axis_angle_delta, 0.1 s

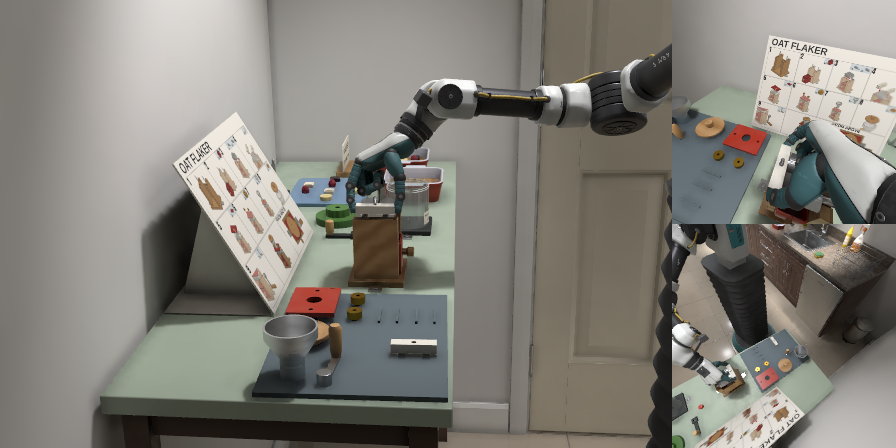R 496 -467 148, 12 47 -88, 97 -25 0, 42, tips 13 7 124, 16 84 125, 6 45 63, -10 43 56, -22 42 51. Base. Camera 728 986 609, -10 -94 -32, -99 12 -4

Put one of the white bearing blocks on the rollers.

position: 0.0 0.0 -0.5; gripper: 2.7; thumb: 0.4 1.7 -0.1; index: 0.1 -1.7 -0.1; middle: 0.0 0.0 0.0; ring: 0.0 -0.1 0.0; little: 0.1 0.0 0.0
base: 0.0 0.0 0.0
